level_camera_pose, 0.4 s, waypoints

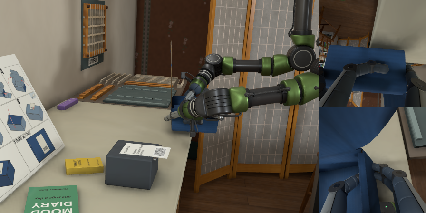R 102 379 1511, -57 82 -8, 9 17 98, 3, tips 0 -14 140, 12 5 146, -12 8 146. L 127 363 1290, 6 51 86, -100 0 7, 107, tips 0 81 143, 12 18 116, -12 -104 127. Base. Camera 1209, 1 24 97, 100 -6 0
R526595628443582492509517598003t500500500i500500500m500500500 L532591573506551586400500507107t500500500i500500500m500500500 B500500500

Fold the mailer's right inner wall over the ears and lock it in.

R526595628444583497510511599000t500521487i500483491m500476487 L531592573508551586400500509091t500492504m500515512
